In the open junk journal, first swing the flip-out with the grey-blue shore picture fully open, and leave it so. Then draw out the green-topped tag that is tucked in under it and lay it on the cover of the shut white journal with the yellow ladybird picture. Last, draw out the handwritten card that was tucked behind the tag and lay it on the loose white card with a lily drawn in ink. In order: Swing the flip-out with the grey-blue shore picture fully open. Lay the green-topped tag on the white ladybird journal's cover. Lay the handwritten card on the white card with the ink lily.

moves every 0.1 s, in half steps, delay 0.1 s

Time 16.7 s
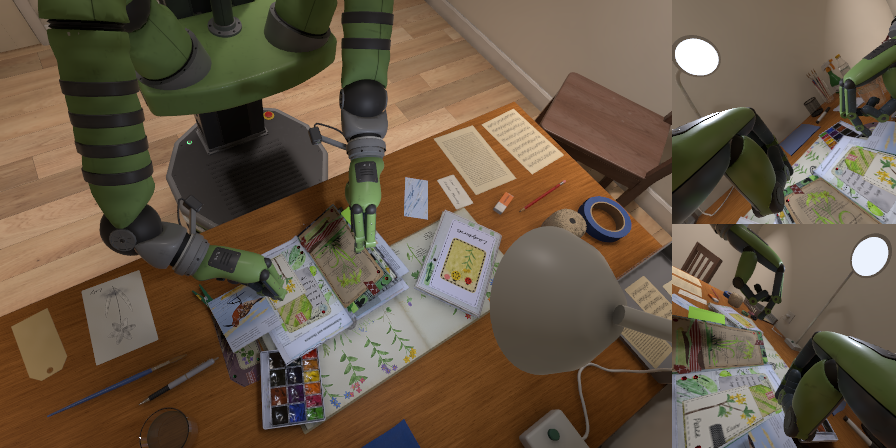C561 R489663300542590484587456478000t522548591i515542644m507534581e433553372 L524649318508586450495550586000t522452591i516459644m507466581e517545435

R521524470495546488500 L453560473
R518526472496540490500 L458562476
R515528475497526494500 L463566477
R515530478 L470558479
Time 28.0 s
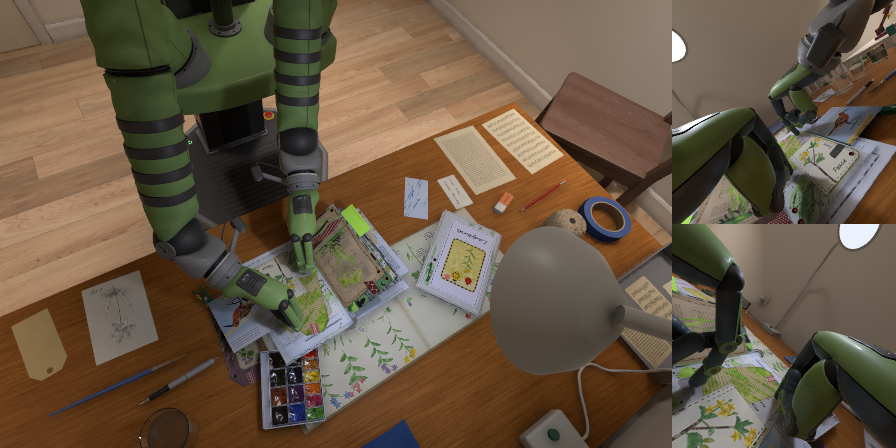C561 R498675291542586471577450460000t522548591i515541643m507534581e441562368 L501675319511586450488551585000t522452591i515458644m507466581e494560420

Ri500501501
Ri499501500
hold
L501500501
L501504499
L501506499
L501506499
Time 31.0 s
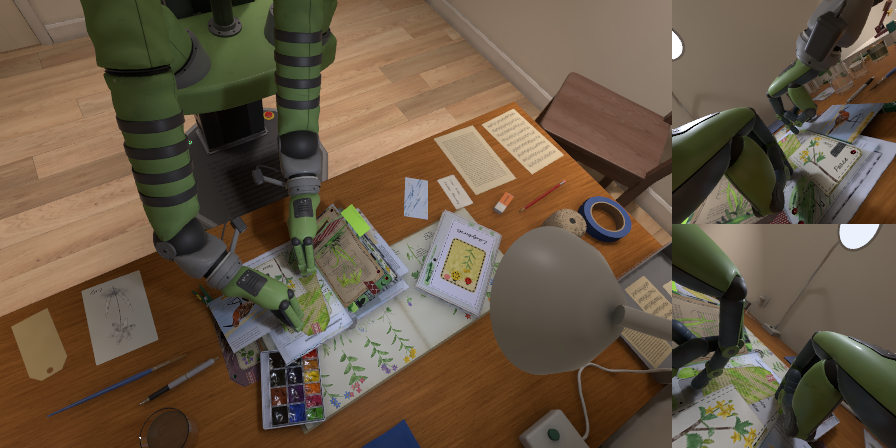C561 R498675291542586471577450460000t522548591i515541643m507534581e441562368 L502676318511586451488550586000t522452591i515459644m507466581e494561419

L509498486
R501498501 L510498485
L512498483
L512498481i499498501
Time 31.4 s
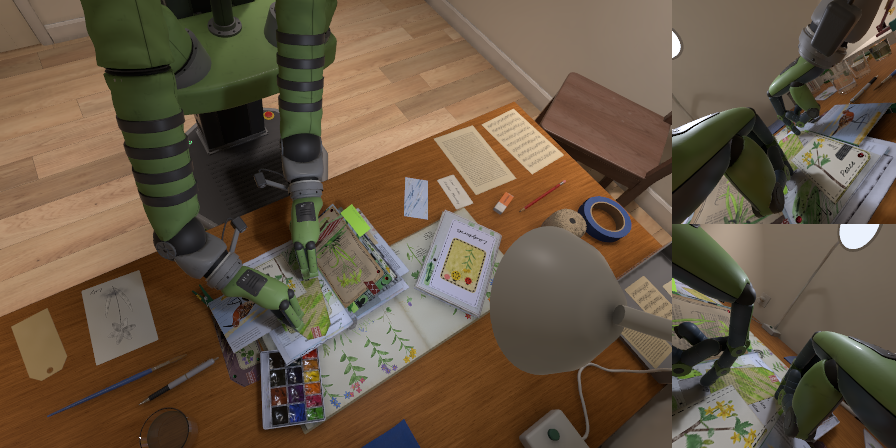C561 R498674291542586471577450460000t522548591i515541644m507534581e441562368 L503676315511586451488550586000t522452591i515459643m507466581e495562418

R500498500 L512498481
L512498481
L513498482i499497501
R501498501 L513498482
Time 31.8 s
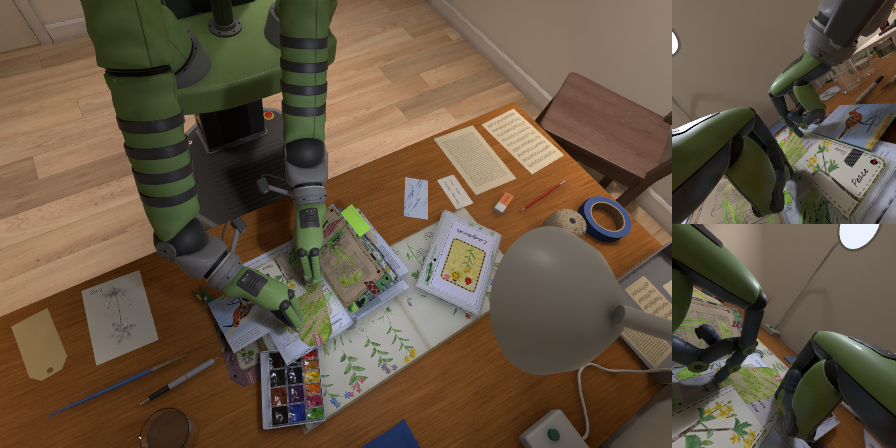C561 R498674291542586471576450460000t522548591i515541644m507534581e441562368 L505676312511586451488550586000t522452591i515459643m507466581e496563417

R504498502 L509498483
R506496500 L505498485
R507496502 L502500487
R507498502i500501500 L502500487i499498501
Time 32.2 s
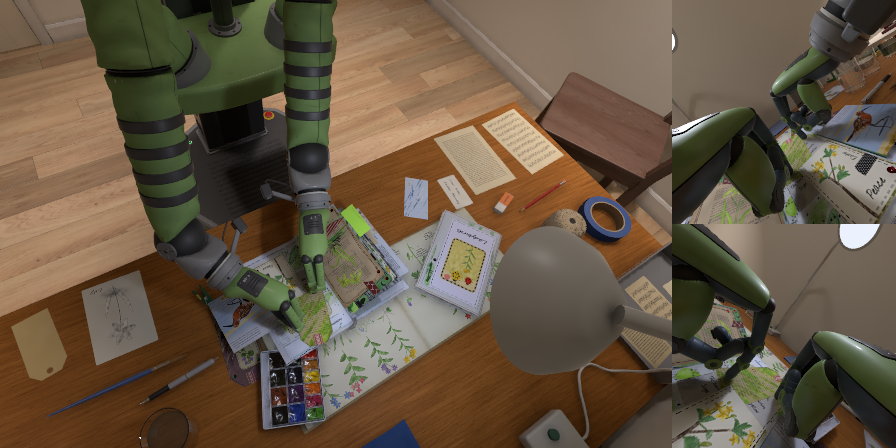C561 R499674291542586471577450460000t522548591i515541644m507534581e442563368 L507675309511586451488550586000t522452591i515458644m507466581e497565416

R507498502 L502500487
L502500487
R504498502 L502500490
Li499498501
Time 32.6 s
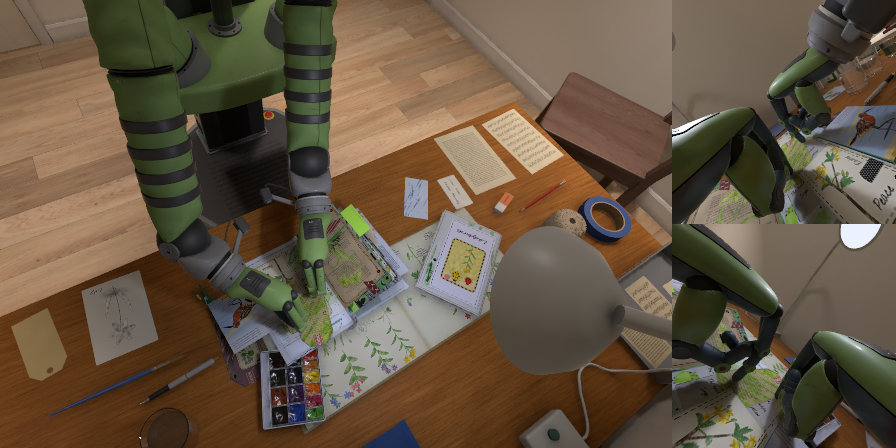C561 R500674291542586471577450460000t522548591i515542644m507534581e442563368 L507675307511586451488550586000t522452591i515458644m507466581e497566415

hold
hold
hold
Li500499501
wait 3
R500494503 L500496506
R499490501 L500492508i499500500
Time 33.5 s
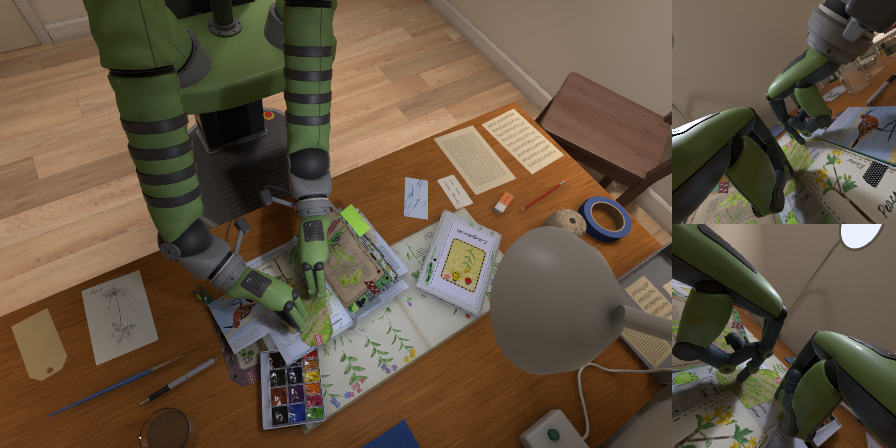C561 R500674291542586471577450460000t522548591i515542644m507534581e442563368 L507675306512586451488550586000t522452591i515458644m507466581e497566415

R496488501 L496490520
R492490500 L493492531i500501499
R489494500 L491494541
R486498499 L490500545
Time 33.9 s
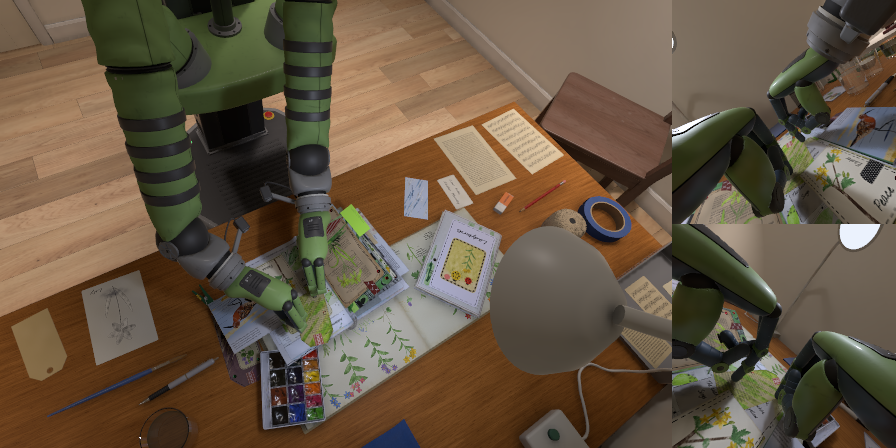C561 R500673290542586471577450460000t522548591i515542644m507534581e441562369 L507674308512586451488550586000t522452591i515458644m507466581e497564416

R489502500 L493504534
R493504501 L495508521
R497504500 L498510510
R500504500 L500510506
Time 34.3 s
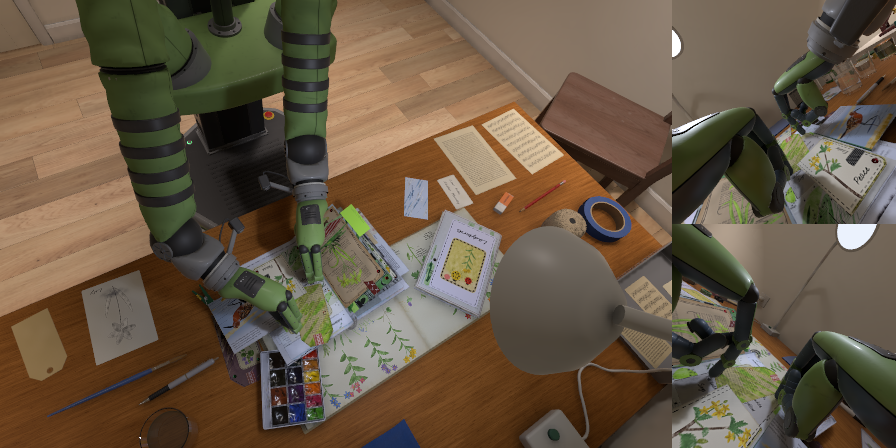C561 R497674290542586471577450460000t522548591i515542644m507534581e440562368 L505675314512586451488550586000t522452591i515458644m507466581e496562418

R501502501 L501504501
R504500504 L501500499
R507498504 L503500497
R507498504 L503500494
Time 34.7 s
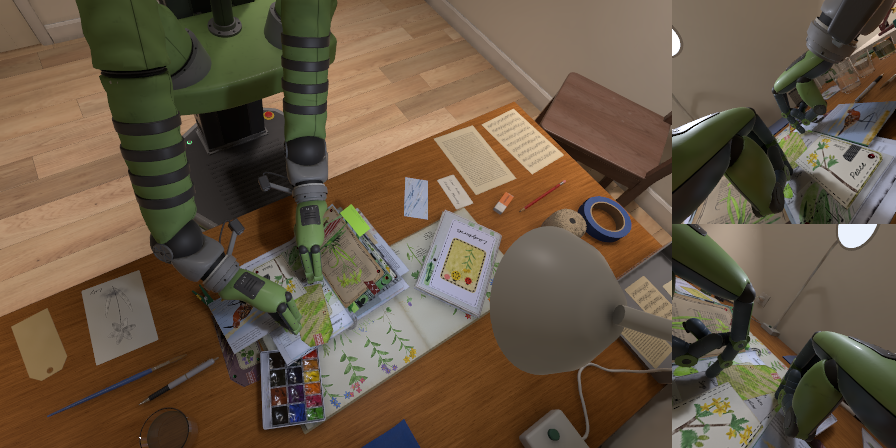C561 R498674290542586471576450460000t522548591i515542644m507534581e441563368 L505676314512586451488550586000t522452591i515459643m507466581e496563418

R506498503 L503500494
L503500492
L505500490
L505500490i500498501
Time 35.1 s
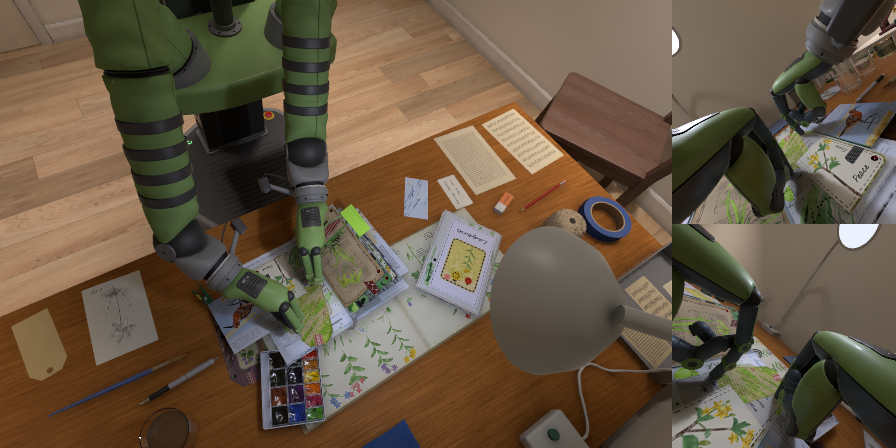C561 R498674290542586471576450460000t522548591i515542644m507534581e441563368 L506676313511586451488550586000t522452591i515460643m507466581e497563417

L505500490
L505500490i499497502
L503500489
L503500489
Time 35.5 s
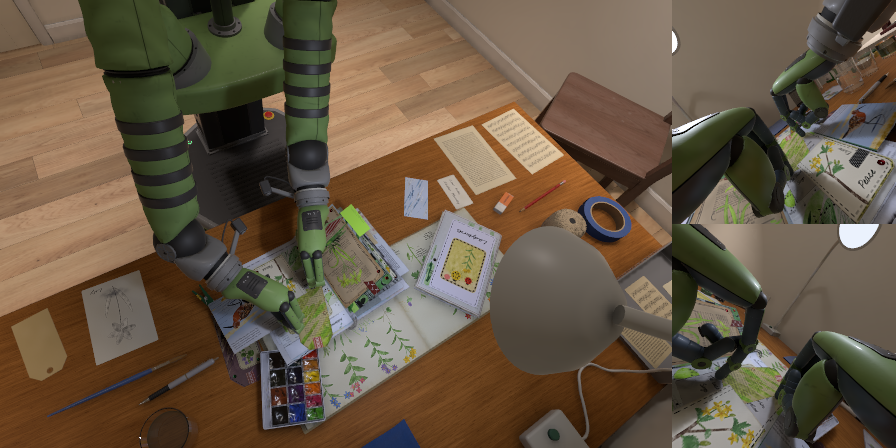C561 R499674290542586471577450460000t522548591i515542644m507534581e441563368 L506676311511586451488550586000t522452591i516460643m507466581e497564417

L505500490i499497502
L505500490
L505500490
L503500489i499497501
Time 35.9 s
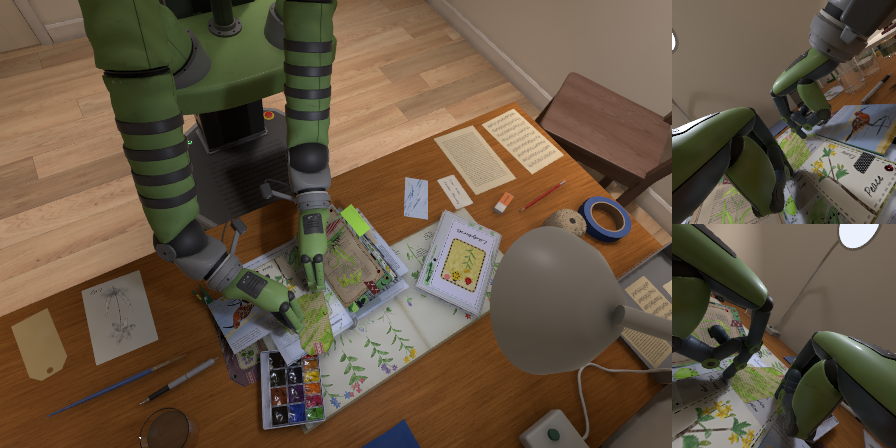C561 R499674290542586471577450460000t522548591i515542644m507534581e441563368 L507675309511586451488550586000t522452591i515459644m507466581e497564416

L503500489i499496501
L503500489
L503500489
L503500489
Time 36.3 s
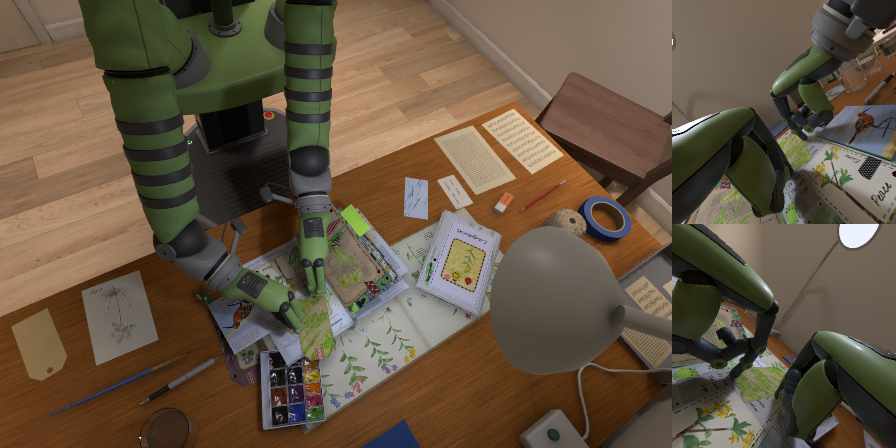C561 R499674290542586471577450460000t522548591i515542644m507534581e441563368 L507675307511586451488550586000t522452591i515458644m507466581e497565416

Li500499500
hold
hold
hold
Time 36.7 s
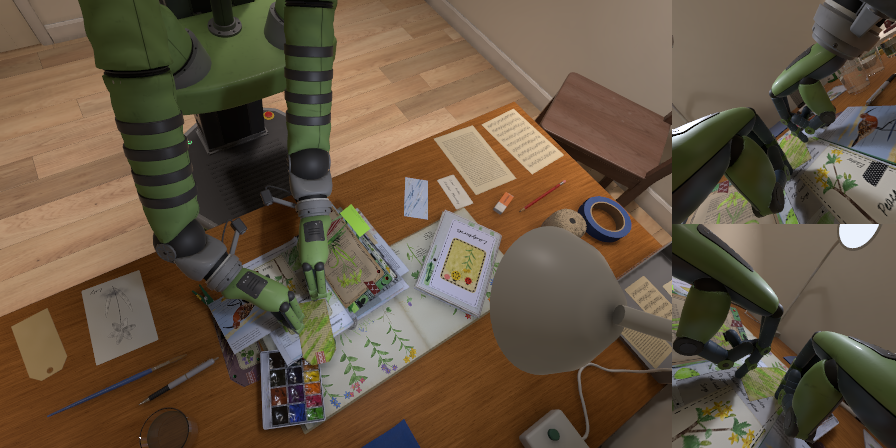C561 R499674290542586471577450460000t522548591i515542644m507534581e441563368 L507675306512586451488550586000t522452591i515458644m507466581e498566415

Li500499500
hold
hold
R501496504 Li500500501
hold
hold
R501498501 Li499500500
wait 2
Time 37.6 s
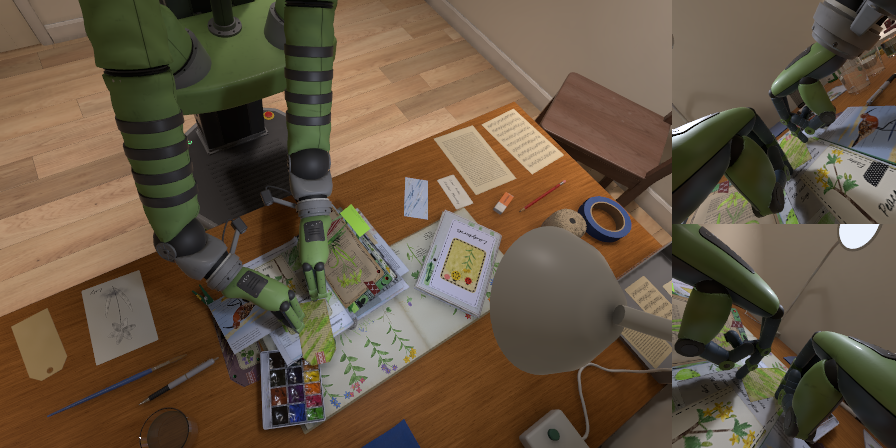C561 R499674290542586471576450460000t522548591i515542644m507534581e441562368 L507675306512586451489550586000t522452591i515458644m507466581e498566415

R496498501 Li500501500
R494498500
R493500498
hold
R501500501
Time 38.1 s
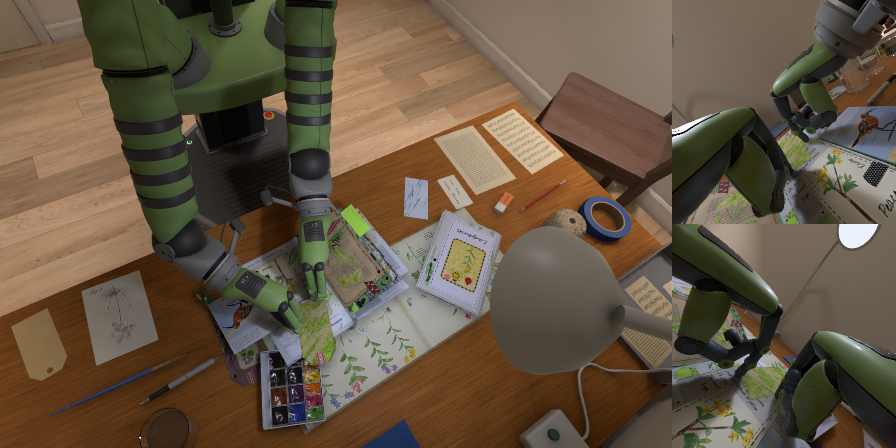C561 R498674290542586471577450460000t522548591i515542644m507534581e441563368 L507675305512586451489550586000t522452591i515458644m507466581e498566415

hold
R507500504 Li500501499
R508500503
R510500505
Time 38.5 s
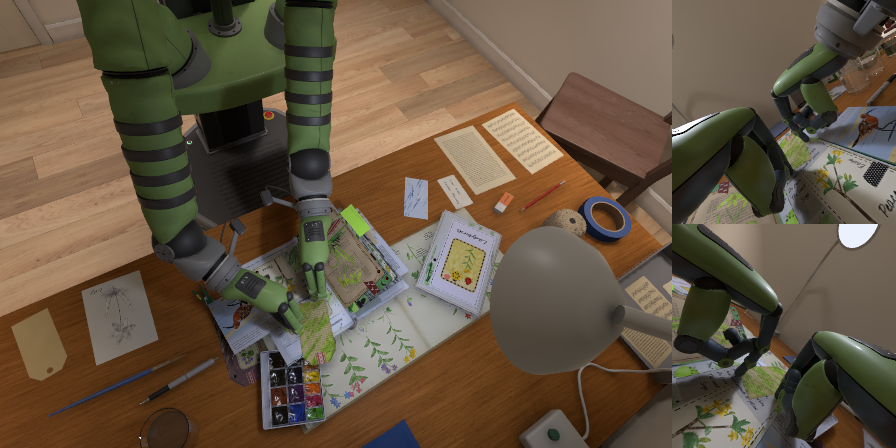C561 R498675290542586471576450460000t522548591i515541644m507534581e441563368 L507675305512586451488550586000t522452591i515458644m507466581e498566415

hold
R506500503
Ri499500500
hold
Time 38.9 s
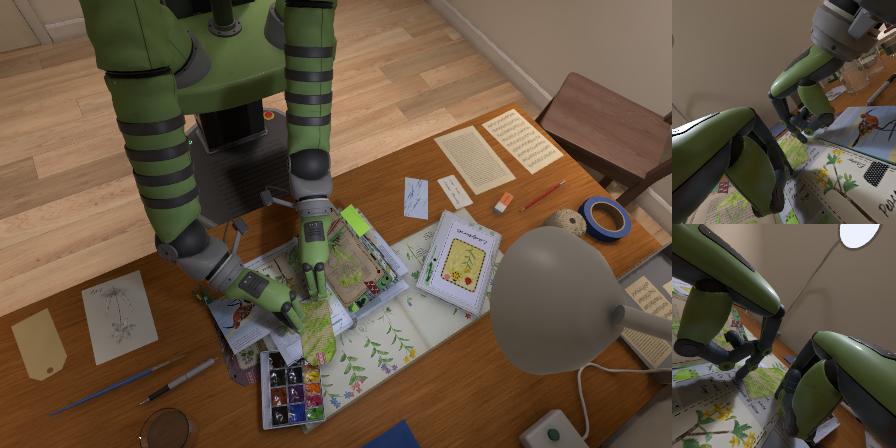C561 R499675290542586471576450460000t522548591i516541644m507534581e441563368 L507675305512586451488550586000t522452591i515458644m507466581e498566415

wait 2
R499494501 L501492504
R497490500500498500500i499501501 L503484509499500501500
R499484496500496500500 L499472514489500500500
R500480492499490501500 L497462517477502496500
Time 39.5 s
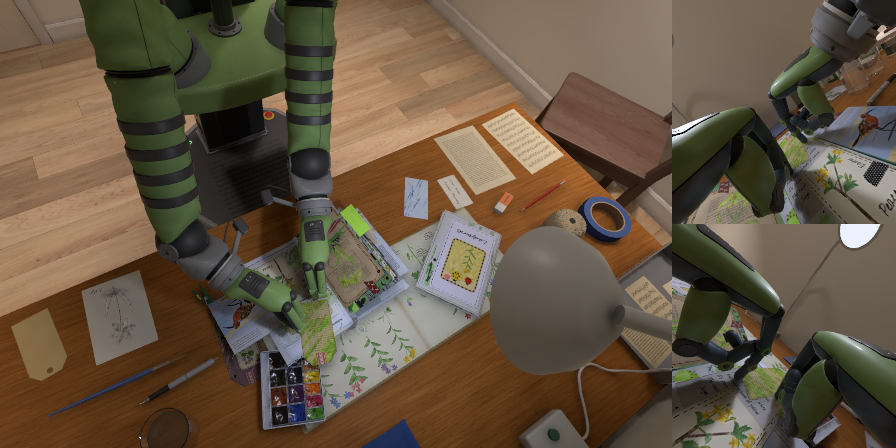C561 R499674290542586472577450460000t522548591i515541644m507534581e441563368 L508675306511586451488550586000t522452591i515459643m507466581e498566415

R503476486500486503500i500500499 L492458518468502495500
R506474483500480503500 L492456518462502494500i500499500
R508472479499478501500e495514486 L491456517459502494500
R511472479499476501500 L489456518458502493500
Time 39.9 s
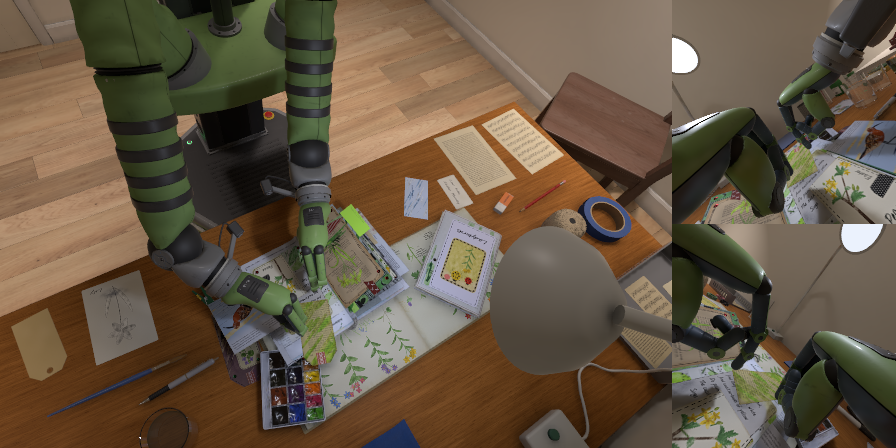C561 R500671288543587475580451465000t522548591i515541643m507534581e439562367 L507668308513578438490563577000t522452591i515459643m507466581e498563417

R509474478499474501500 L489456518458502493500e479516489
R511474479499476501500 L491458517459502494500
R506482486499484501500 L494472514470500495500
hold
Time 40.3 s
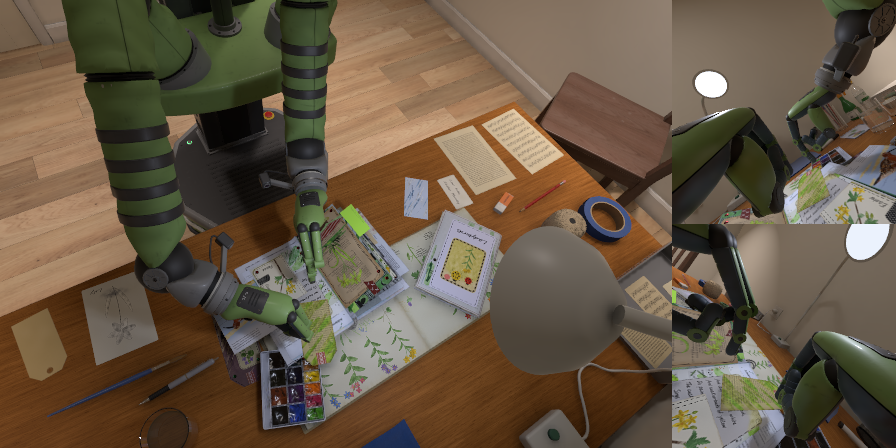C561 R501667284545587480584451478000t522548591i515541643m507534581e438565364 L505660309514560422494580560000t522452591i515459643m507466581e495565416

hold
R501496501500498500500
L500498503
hold
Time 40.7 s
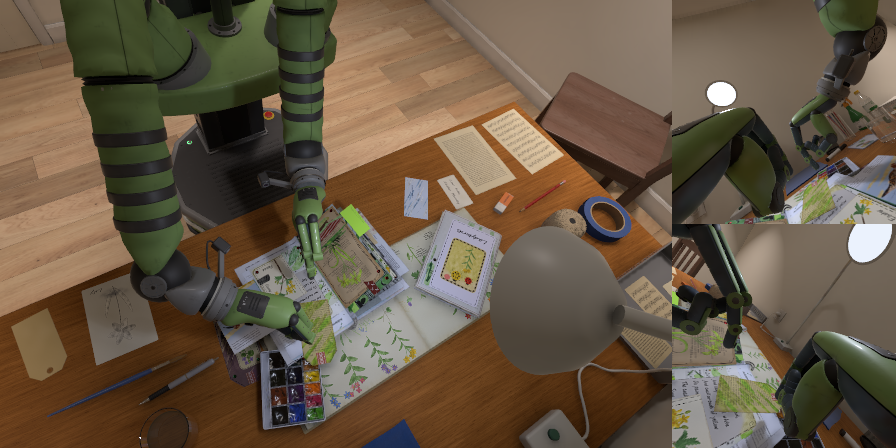C561 R502666284545587482585451481000t522548591i515541643m507534581e438566364 L505658310516554418495584554000t522452591i515459643m507466581e494566415

hold
Lt500500502i499496501
L501498501t499502519i498479505m499502511
Lt496524545i502455505m498482541
Lt494561549i507442501m497447558
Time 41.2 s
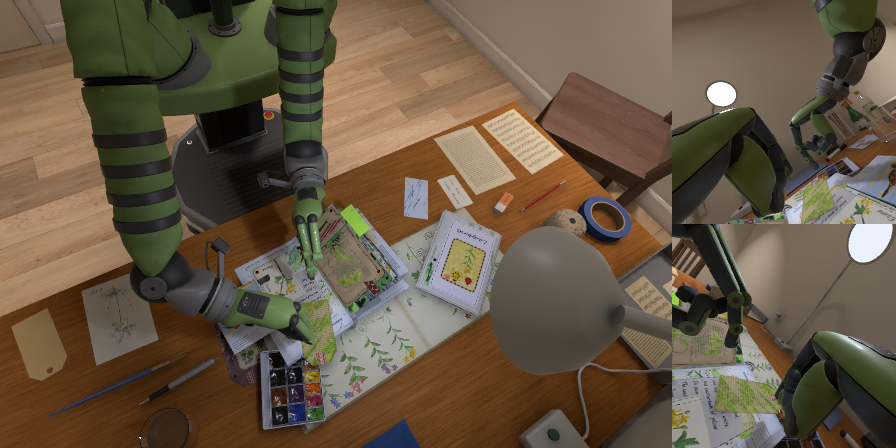C561 R502666283546587482585451481000t522548591i515541643m507534581e438566364 L505657310516554418495584554000t522452596i515453645m506467584e494566415

Lt494572529i506458498m498436546
Lt497548507i506474495m502439521
Lt499521496i503488497
Lt500507497m502485500
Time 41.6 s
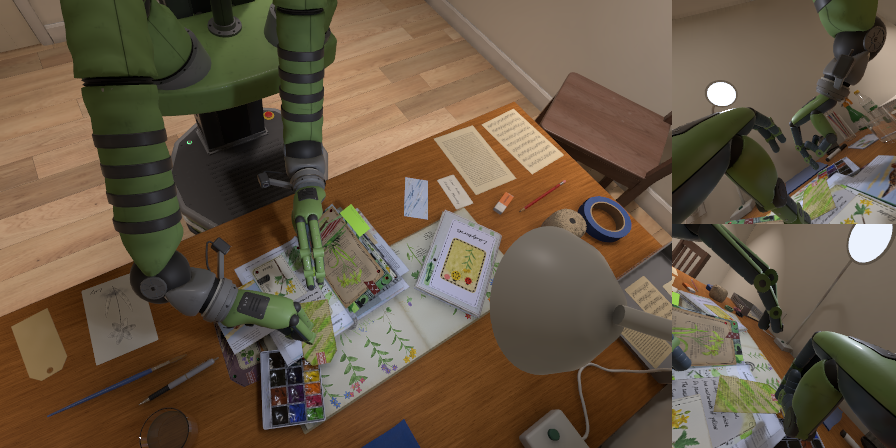C561 R502666283546587482585451481000t522548591i515541643m507534581e438566364 L505657310516554418495584554105t515521643i521396646m504404644e494566415

Lt500505498
R504500499 Lt500501500i500502500m500502500
R513502493 L500500503
R520506487 L500502503t500496502i500505500m500505500
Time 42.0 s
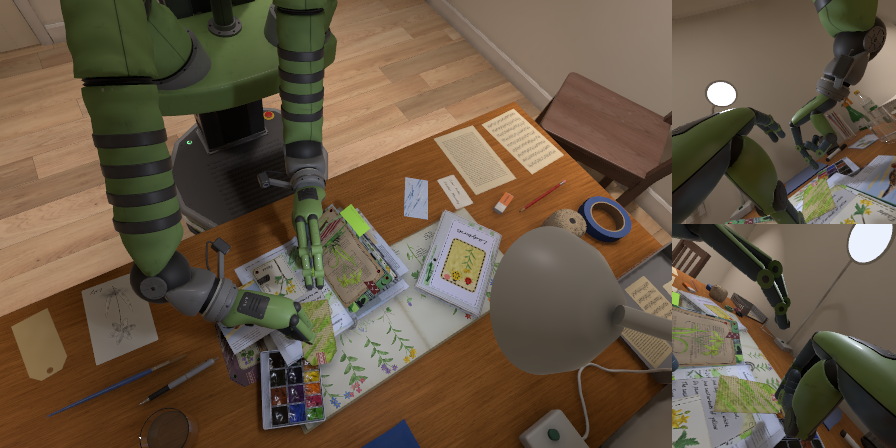C561 R502666283546587482585451481000t522548591i515541643m507534581e438566363 L505657310516554418495584554118t515527641i523390644m506390644e494566415

R525506485 L501504501t500498501i501500500m500499500
R526506484 Lt500492503i500503501m500502500
R526506484 L501502501t500498501i500501500m500502500
R526506484 L500502503t500496500i500503499m500504499
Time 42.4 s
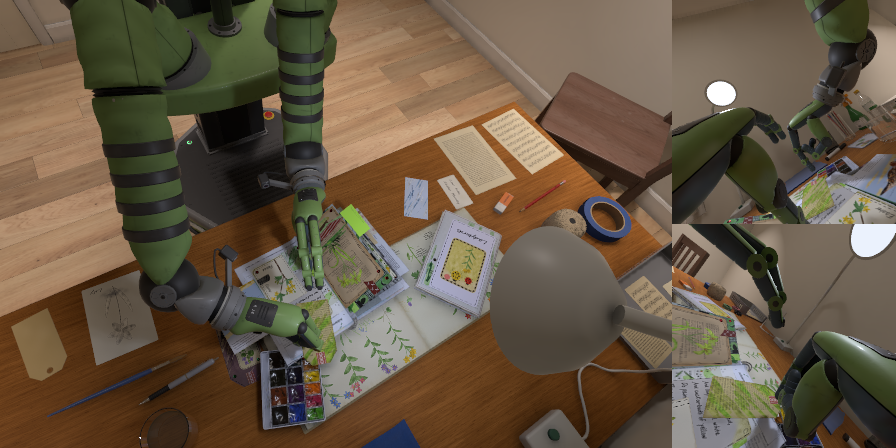C561 R506667281546587482585452481000t522548591i515541643m507534581e440569362 L505658310516554418495584554115t515523643i523393644m506392644e494567415

R525508482 L500502503i500502499m500504500
R523506484 L501502501t500497499i500503499m500505500
R520506487 L501502501t499496499i500505500m500505500
R514506492 L501502501t499496503i500505500m500505500
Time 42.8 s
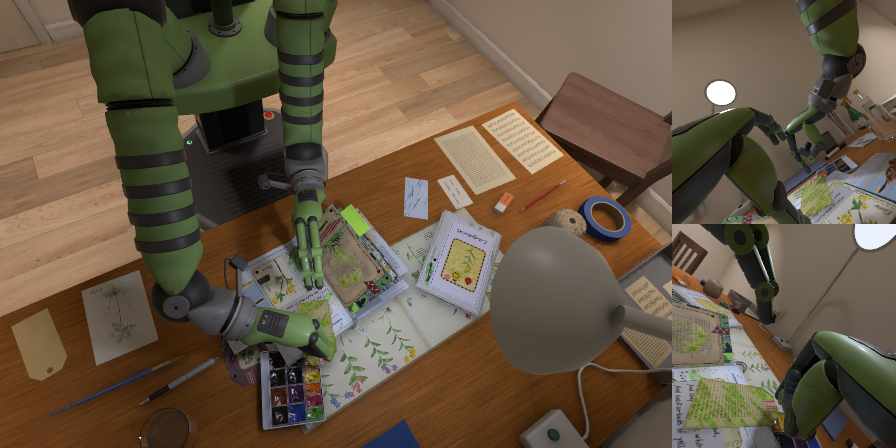C561 R510669277545587482585452481000t522548591i515541643m507534581e442573360 L505659310516554418495584554106t516519643i523397644m506398644e494567414

R510506496 L500502503t500497501i500506500m500505500
R504508499 L500502503t500494499i500505500m500505500
R503508500 L501504501t500495498i500505500m500505500
R501508501 L501504501t500497498i500506500m500505500
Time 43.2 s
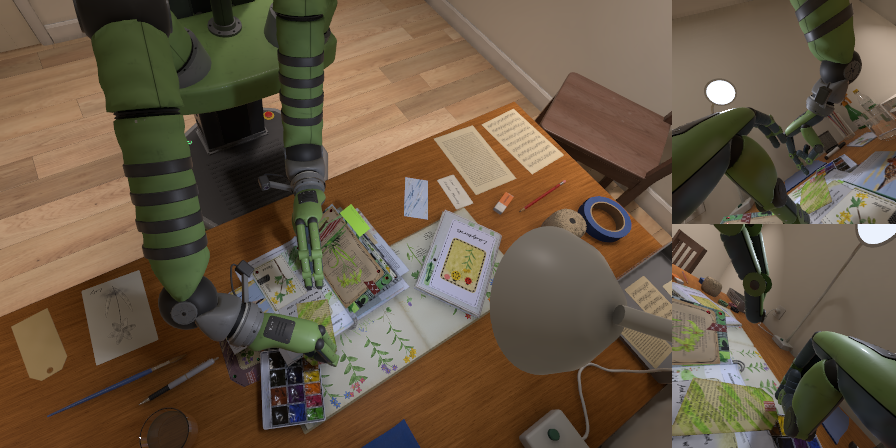C561 R512670276546587482585452481000t522548591i515541643m507534581e443576360 L505660310516554418495584554094t515513644i523404644m506404644e494568414

R501508501 Lt500499500i500505500m500505500
R501508501 L500502503i500505500m500505500
R500506500 L500502503i500504500m500504500
R501504501 Lt500495498m500503500
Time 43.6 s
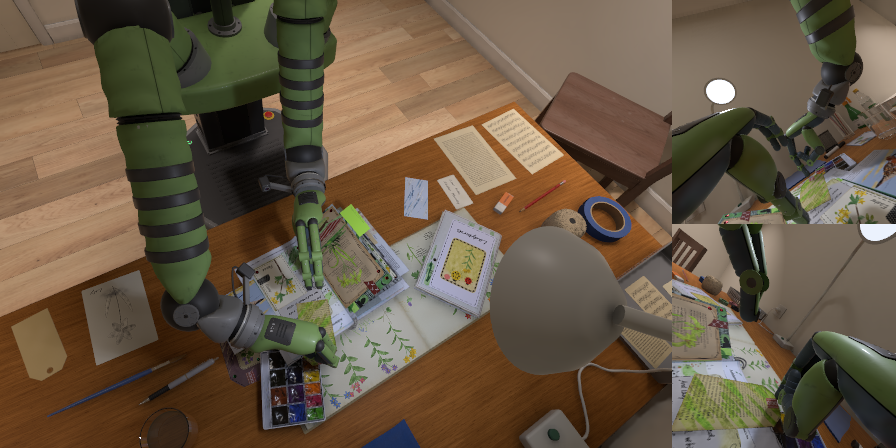C561 R512672276546587482585451481000t522548591i515541643m507534581e444577359 L505661310516554418495584554088t515513645i523410644m506410644e494569414

R500502503 L501500501
Lt500496501
Lt500496501i500504500m500502500
Lt500493502i500506500m500503500
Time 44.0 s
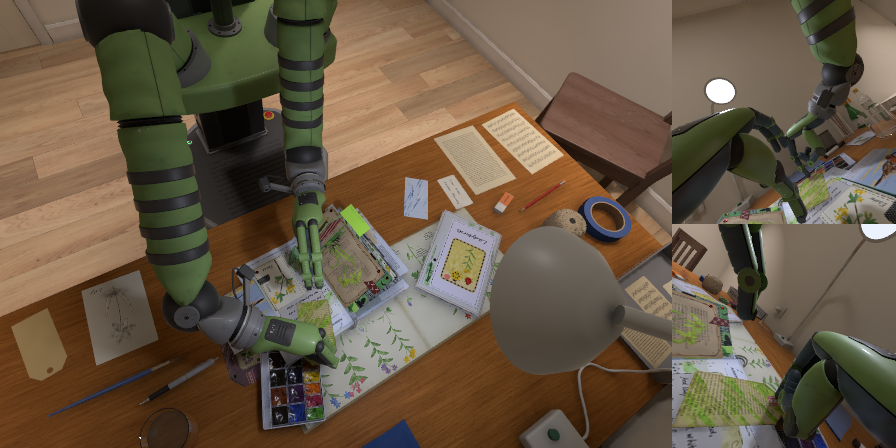C561 R512673276546587482585451481000t522548591i515541643m507534581e444578359 L505661310516554418495584554079t515507643i523412644m506413644e494569413

Lt500499500i500501500m500501500
Li500497500m500499500
R501502501
R501506501
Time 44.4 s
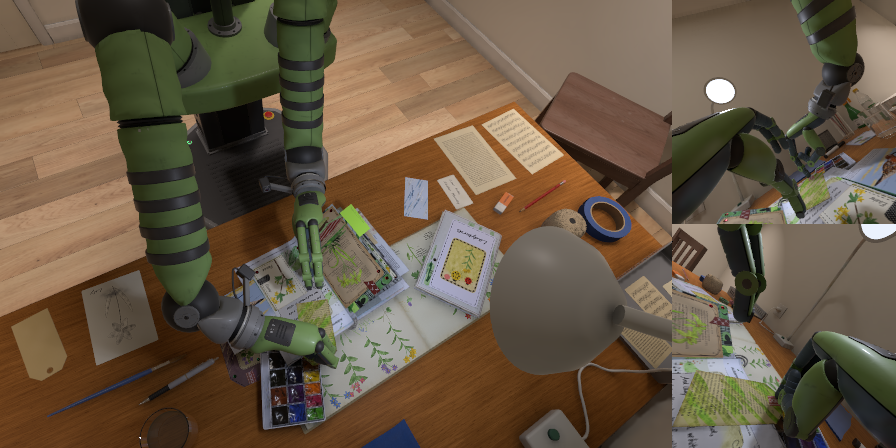C561 R512673276546587482585451481000t522548591i515541643m507534581e444578359 L505661310516554418495584554074t515504644i523415644m506414644e494569413

R501508501
R501508501
R501508501 L500498503
R501510501
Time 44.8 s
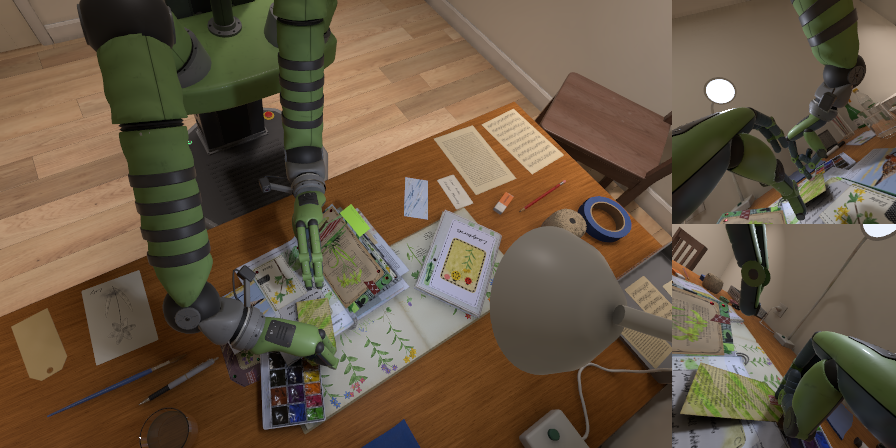C561 R512674276546587482585451481000t522548591i515541643m507534581e444579358 L505661310516554418495584554076t515505644i523413644m506414644e494569413

R501510501
R500510500
hold
R500498503
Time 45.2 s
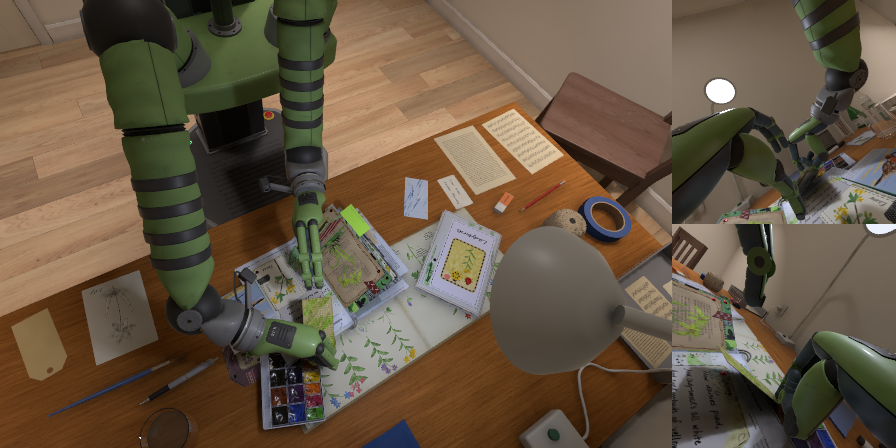C561 R512676275546587482585451481000t522548591i515542643m507534581e444580358 L505661310516554418495584554076t515505644i523413644m506414644e494569413

R500496503i500499501
hold
hold
hold
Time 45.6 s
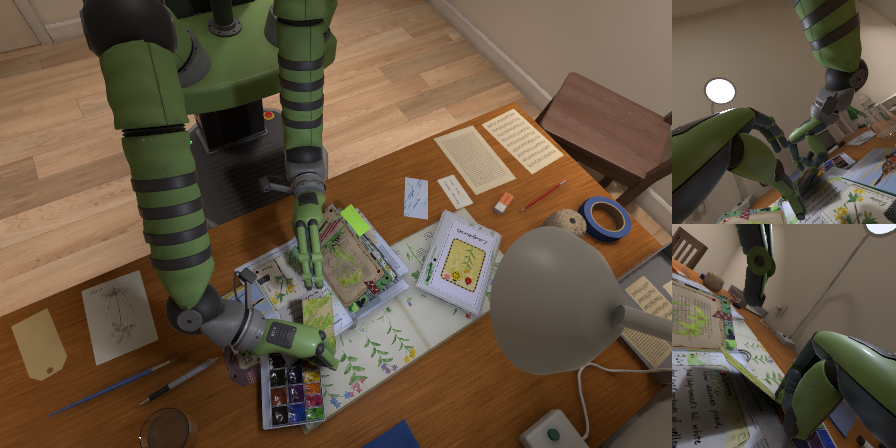C561 R512676275546587482585451481000t522548591i515542645m507534581e444580358 L505661310516554418495584554076t515505644i523413644m506414644e494569413

hold
L506500497498498510500t500498500i500502500m500502500
Ri500499499 L509500492498496518500t500497501m500501500
L513502488498492527500t500494502i500504500m500502500
L515504486498492530500t500496501i500504500m500504500
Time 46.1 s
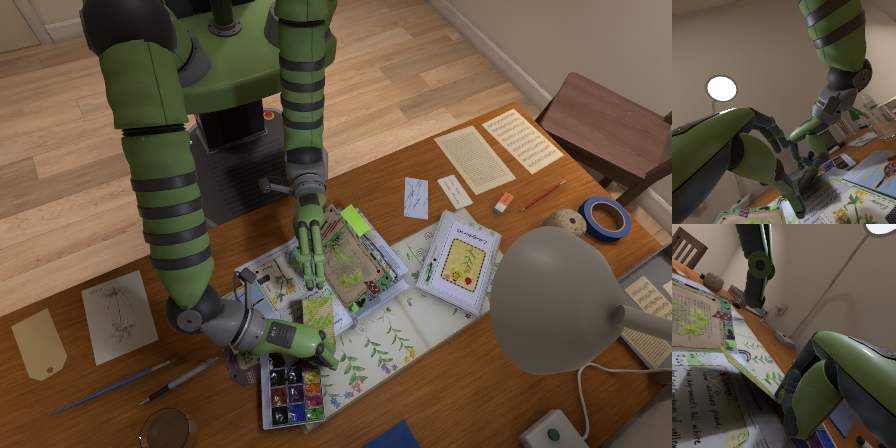C561 R512676275546587482585451481000t522548591i515542645m507534581e444580358 L506661309514555417491584554073t515503644i523414644m506415644e495569413

Ri500498499 L516504488498492530500t500496500i500505500m500505500
L515504486498492530500i500505500m500505500
L515504486498492530500t500496500i500505500m500505500
L515504486498494530500t500495501i500505500m500505500
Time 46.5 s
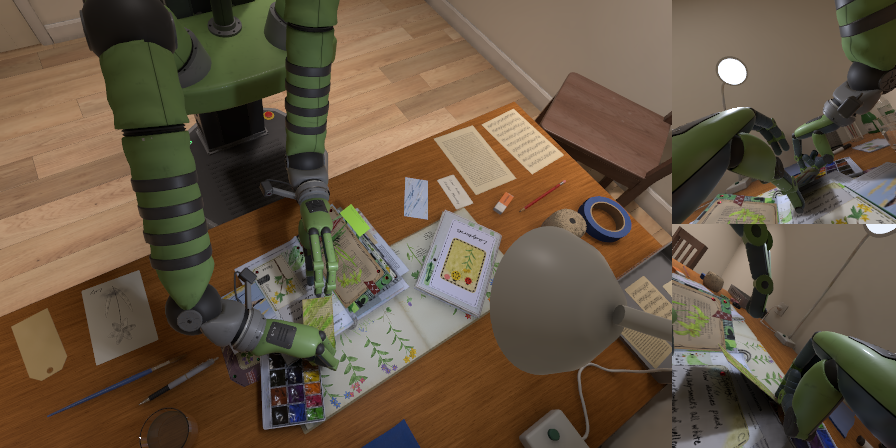C561 R512676275546587482585451481000t522548591i515542644m507534581e444580358 L508662306509556417474581552063t515498645i523420644m506419644e500571412

L515504486498494527500t500495501i500505500m500505500
L510506488498494524500t500497501i500501500m500501500
Ri501498499 L505510490t500494501i500503500m500501500
L502512490500498508500t500497500i500504500m500505500
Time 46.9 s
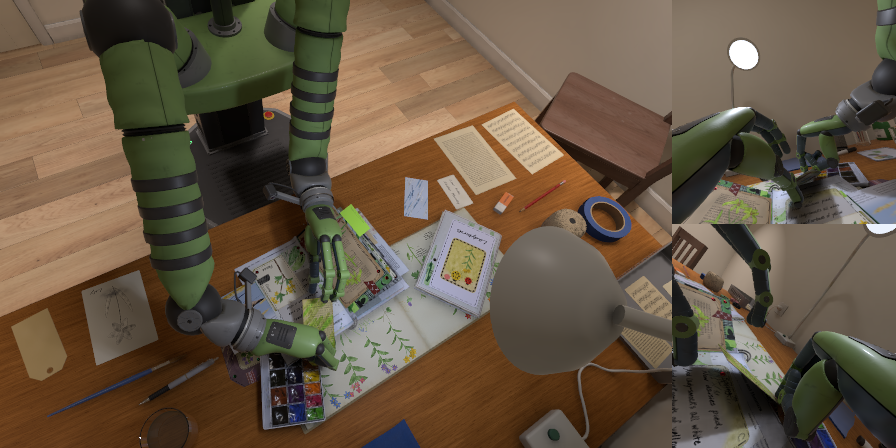C561 R512676275546587482585451481000t522548591i515542644m507534581e444580358 L510664304503556417459576550052t515493646i523425644m506425644e504572411

L499512490t500497500
Ri500498499 L499512490t500497500i500504500m500505500
L499510490t499496500i500504500m500505500
L500508489i500504500m500505500
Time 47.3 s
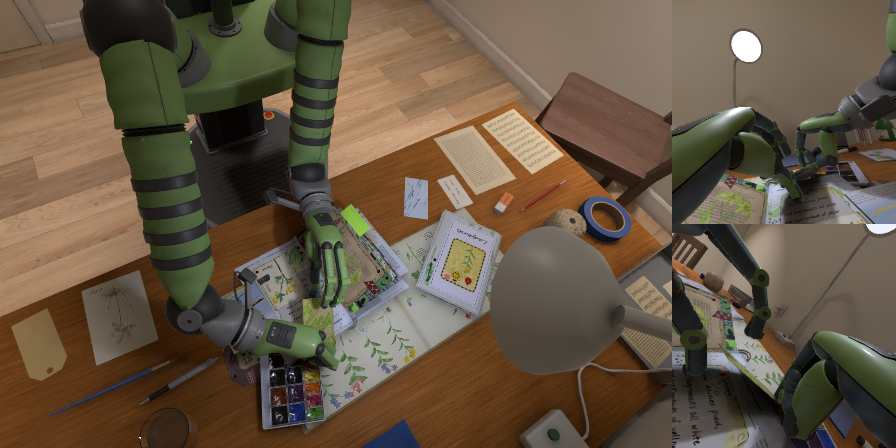C561 R512676275546587482585451481000t522548591i516541644m507534581e444580358 L510666302501556417456575550044t515489647i523429644m506430644e505575410

L502506490t500496500i500504500m500505500
L502504490t500496500i500504500m500505500
L500502494t500496500i500504500m500505500
L499502499t500495500i500504500m500505500
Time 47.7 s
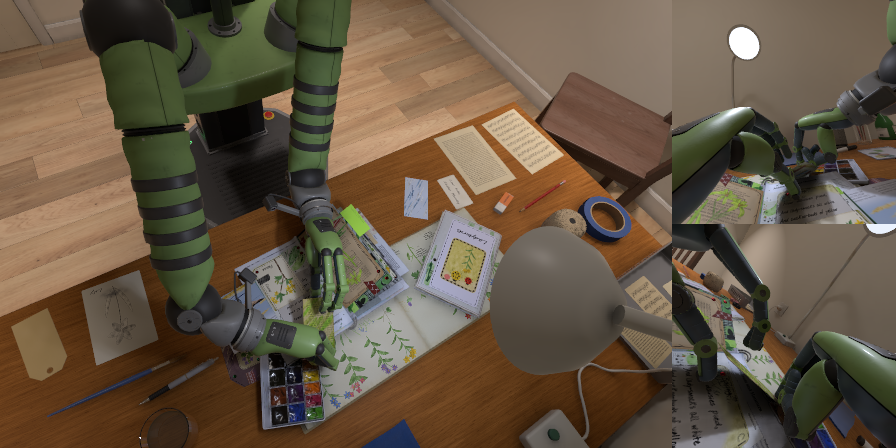C561 R512676275546587482585451481000t522548591i515541644m507534581e444580358 L510668299501556417456575550033t515484647i523434644m506436644e505577408

L497502503t500495500i500504500m500504500
L497502503t500495500i500504500m500505500
Rt500499500 L496504504t500501500i500504500m500504500
L497504506i500504500m500505500
